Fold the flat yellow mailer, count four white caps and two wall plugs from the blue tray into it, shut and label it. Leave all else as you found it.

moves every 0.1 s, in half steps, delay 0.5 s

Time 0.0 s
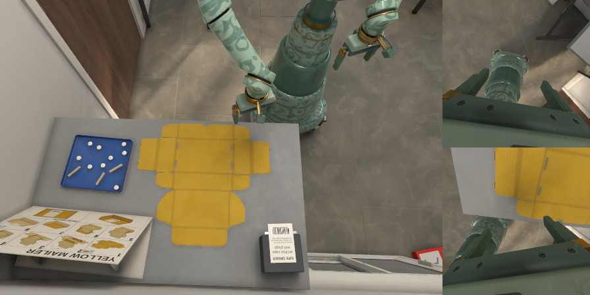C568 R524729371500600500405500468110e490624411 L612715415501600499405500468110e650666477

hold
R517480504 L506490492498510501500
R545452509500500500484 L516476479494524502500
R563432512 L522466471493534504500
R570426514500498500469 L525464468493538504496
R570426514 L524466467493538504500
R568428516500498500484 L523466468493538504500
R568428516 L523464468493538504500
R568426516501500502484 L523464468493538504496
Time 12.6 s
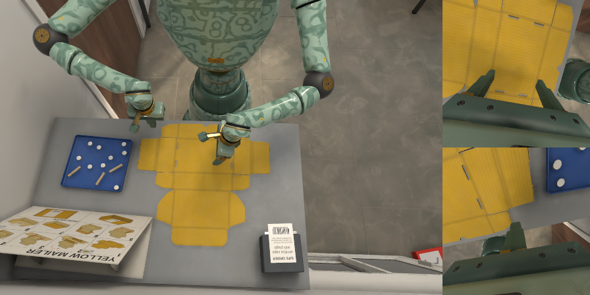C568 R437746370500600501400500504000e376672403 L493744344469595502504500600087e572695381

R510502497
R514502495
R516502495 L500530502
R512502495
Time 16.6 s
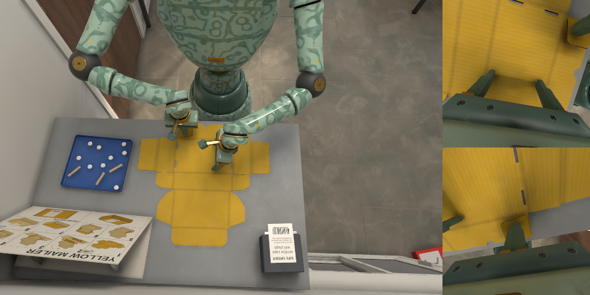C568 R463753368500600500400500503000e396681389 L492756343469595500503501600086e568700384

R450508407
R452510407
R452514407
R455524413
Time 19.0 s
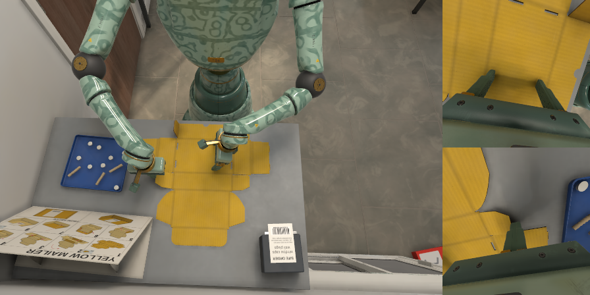C568 R438755326499600500400499504000e402679385 L492756343469595500503501600086e568700384

R506528498
R516508497
R516492497
R512480497
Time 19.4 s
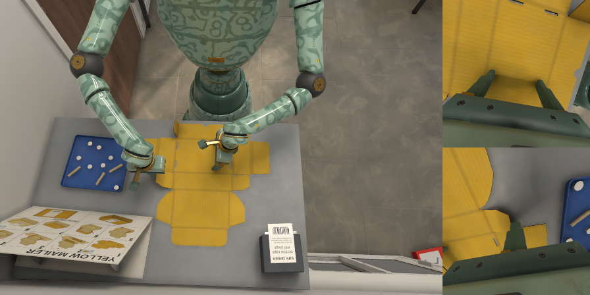C568 R439752326499600500400499503000e401678385 L492756343469595500503501600086e568700384

R516474497
R520472497
R526472498
R532474498
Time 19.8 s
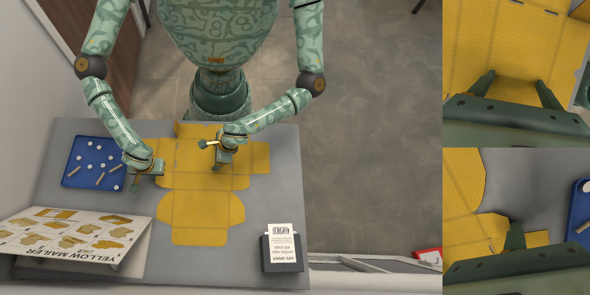C568 R437758326499600500400499503000e403681385 L492756343469595500503501600086e568700384

R548478497
R564484496
R574500496
R572516494
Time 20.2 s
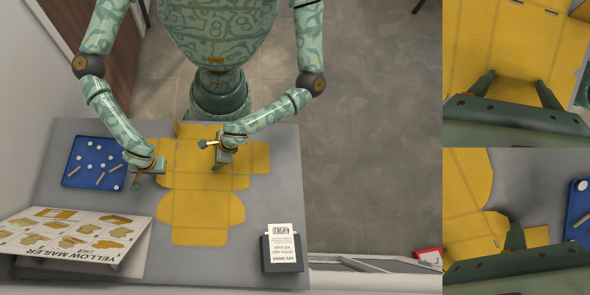C568 R440753326499600500400499504000e402679384 L492756343469595500503501600086e568700384

R564536496
R550550497
R530556498
R512544497
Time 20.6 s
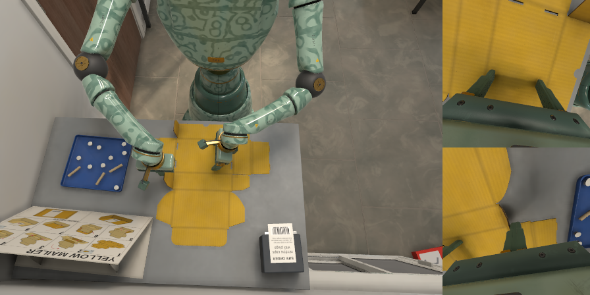C568 R449747326500600500400500503000e406677382 L492756343469595500503501600086e568700384

R490494501e484490499
R472454508
R461438522
R456444537
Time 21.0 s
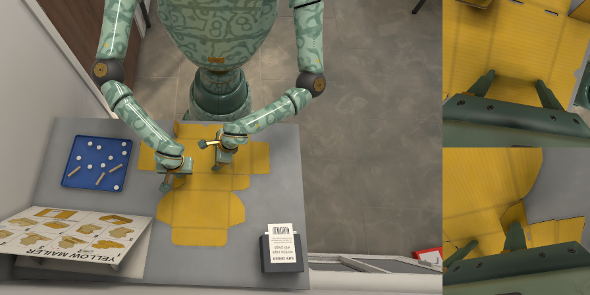C568 R461752326500600500400500503000e418680379 L492756343469595500503501600086e568700384

R455452545
R455458545
R450478541502500498500
R446498537502500498532
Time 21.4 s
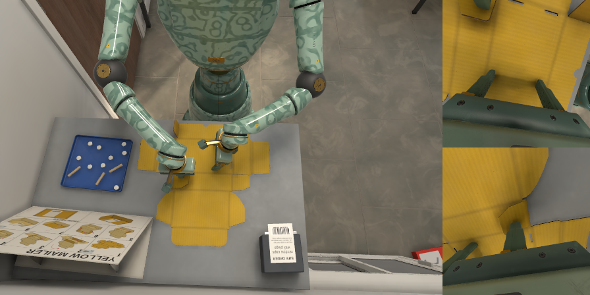C568 R462753326500600500400500503000e416679379 L492756343469595500503501600086e568700384

R442510536502500496500
R446512533502500496540
R450514529502500496532
R457520525502500496540
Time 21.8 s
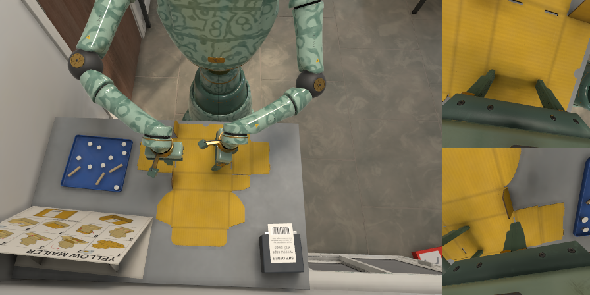C568 R453742335500600499400500503000e400674383 L492756343469595500503501600086e568700384

R465548518502500498532
R473572512502500500517
R484574507
R496558500
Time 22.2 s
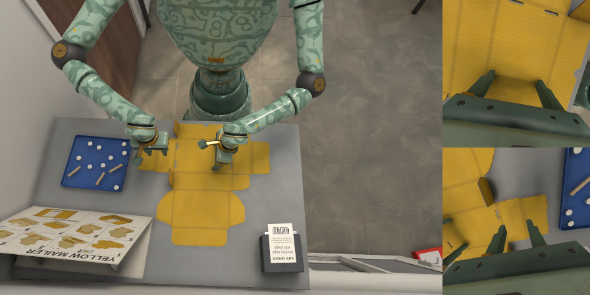C568 R442742343503600499400503503043e388673391 L492756343469595500503501600086e568700384

R504532498
R508512498
R512506497500500498500
R516506497
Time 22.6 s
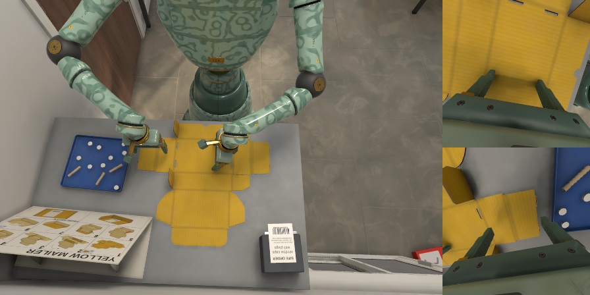C568 R434751348504600500400504503100e383677397 L492756343469595500503501600086e568700384

R514506497
R510506497
hold
hold
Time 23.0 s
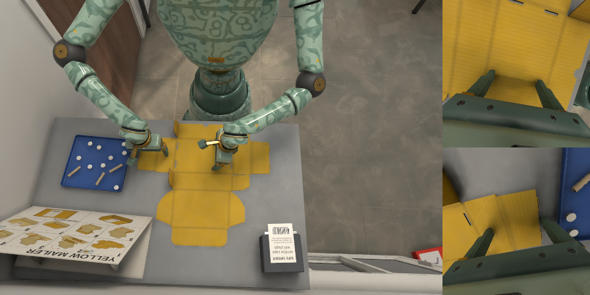C568 R434759348503600500400503503100e385681397 L492756343469595500503501600086e568700384

R508498500
R508488500
R510474497
R514466497
R520460499
R524458499
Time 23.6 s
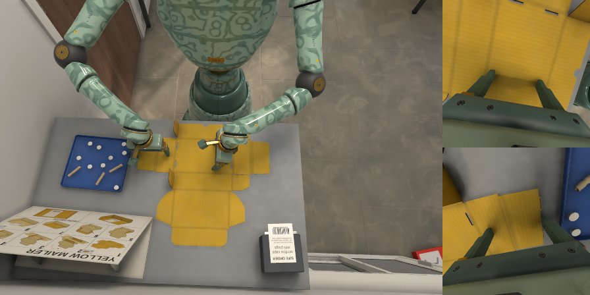C568 R435759348503600500400503504101e386681397 L492756343469595500503501600086e568700384

R530462498
R534466498
R538474498
R532482496
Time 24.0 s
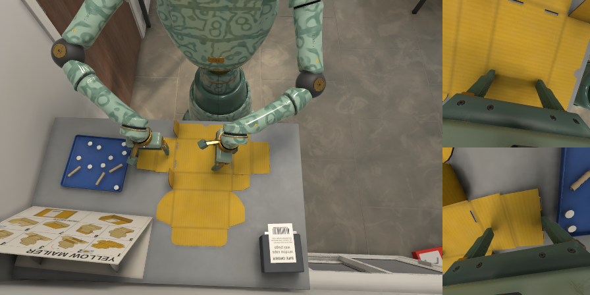C568 R435754348503600500400503504101e385679397 L492756343469595500503501600086e568700384

R500504498
R466524498
R448540499
R454546499
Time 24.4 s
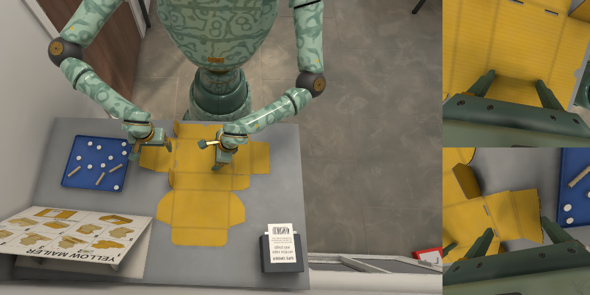C568 R440746348503600500400503504100e385675394 L492756343469595500503501600086e568700384

R474552500
R494552498
R510532497
R518504497
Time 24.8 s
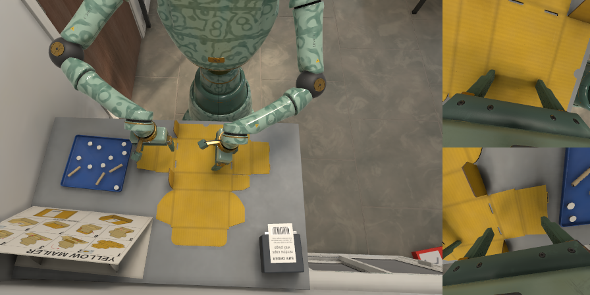C568 R440746348504600500400504503100e385675394 L492756343469595500503501600086e568700384

R518482497
R518470497
R522464499
R526458496
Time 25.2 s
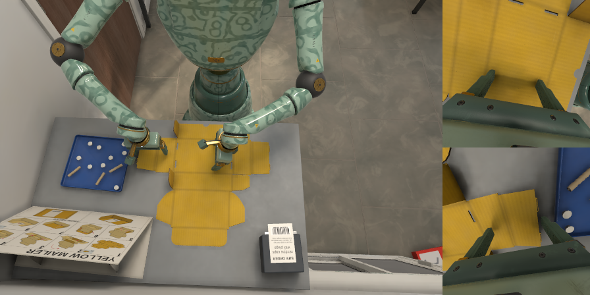C568 R434756348505600500400505503100e384680398 L492756343469595500503501600086e568700384

R532454496
R536452496500500498495
R536454498
R536460496500500500485
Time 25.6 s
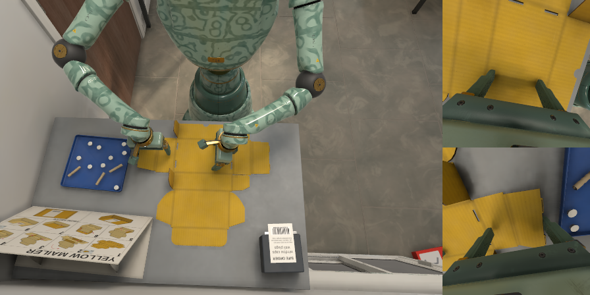C568 R437754348504600500400504504100e385679396 L492756343469595500503501600086e568700384

R534468496
R528474496500498500479
R504470498
R484464499
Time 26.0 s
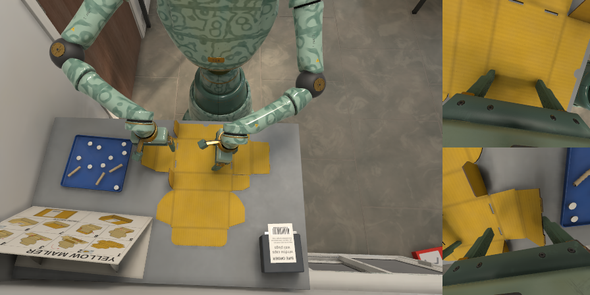C568 R443745348504600500400504504095e386675393 L492756343469595500503501600086e568700384

R488458497
R504458498
R508474496502500500500
R504492496
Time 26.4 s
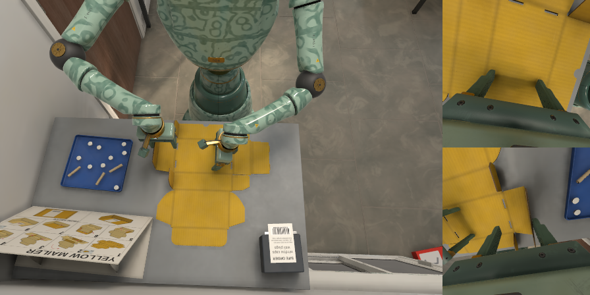C568 R449737348504600499400504504060e389672389 L492756343469595500503501600086e568700384

hold
hold
R500502498
hold
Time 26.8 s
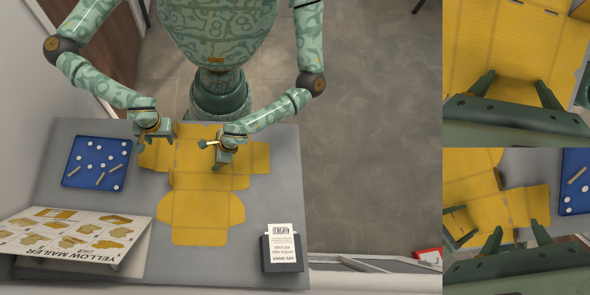C568 R448729348504600499400504503060e387667389 L492756343469595500503501600086e568700384

R498504496
hold
R500502496
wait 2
R506504496498486498500 L500496502
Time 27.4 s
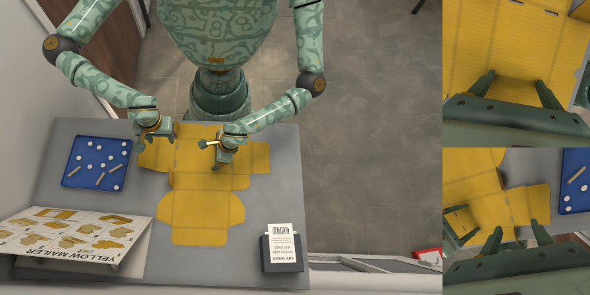C568 R449727348504600500400504503060e388666389 L492756343469595500503501600086e568700384

R514506495498470494503 L502468502504498498500
R518504499496462492500 L512454505506486496500
R520502503496460492504 L529458510508472494490
R520506503496462494500 L535468514508464492500
R522508499496462494500 L535472512507462490489
R522510499496462494500 L535474512509464489500
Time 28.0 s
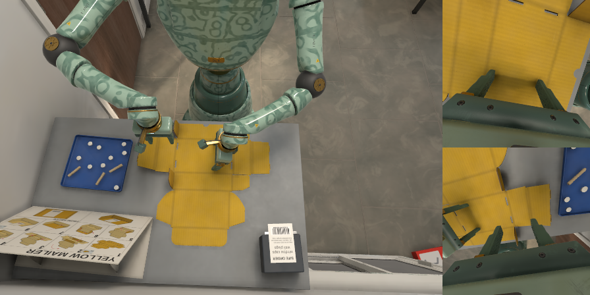C568 R449728347505600499400505500060e388667389 L492756344469595501503500600087e569700384

R520512501496462492504 L535472514511464489489
R520514499496462492500 L535476516509462489500
R520516499494462494503 L537482516509462489489
R520516499492462494500 L535486516509462489500
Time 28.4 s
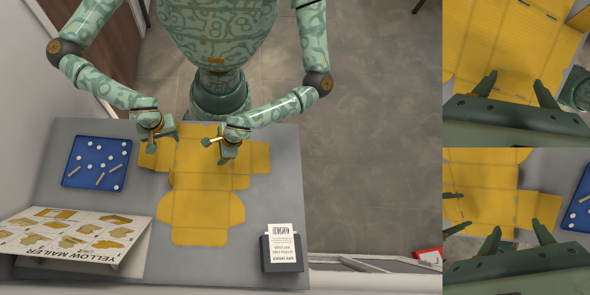C568 R453729347510599499405510471065e389670389 L497747345473596500486496599077e574696382

R520520499490462495500 L535492518508462492492
R520520497490464495500 L533496520504462492500
R522522499490464495505 L533500520504462492494
R522522499490462495500 L533506520504462494500
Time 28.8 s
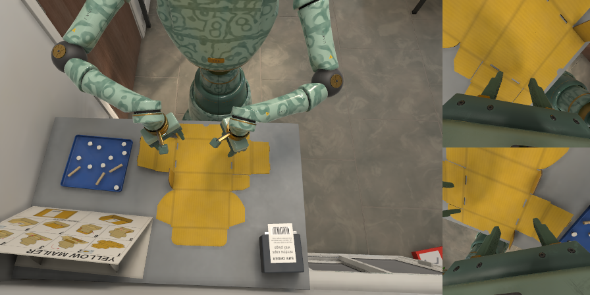C568 R457731347515599499415513449069e390673389 L503742347479598500463492592054e579692381

R520524499492462494503 L533510522504462494494
R520522499492464494500 L534510524504462494500
R522522499490464495500 L534510524504462494494
R522522499490462495500 L534510524504462494500
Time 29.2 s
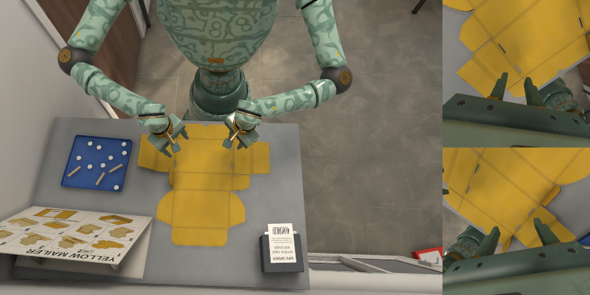C568 R462735346520598498436511424072e393678390 L511740352486599499435492575035e585689382

R522524499492462494505 L534510524504462494494e521502517
R522524499492464494500 L536510524504462494500
R520522501492466494503 L535510522504462494496
R512512499494478496500 L533510522504462492500
